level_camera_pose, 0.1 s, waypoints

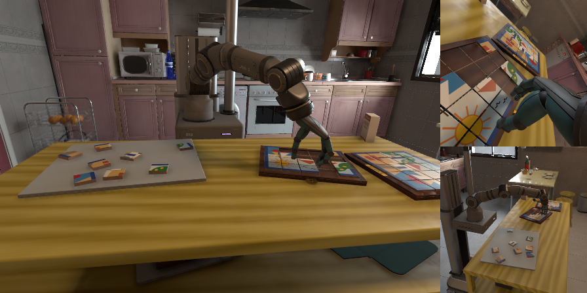R 228 226 562, -15 99 2, 97 15 -19, 51, tips 13 7 105, 18 70 105, 3 71 105. Base. Camera 1095, 1 33 94, 100 -2 0
R557557390485599502597515481051t500500500i500500500m500500500 B500500500

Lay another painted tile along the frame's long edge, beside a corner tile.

R543553389487599503596513474051 B500501500
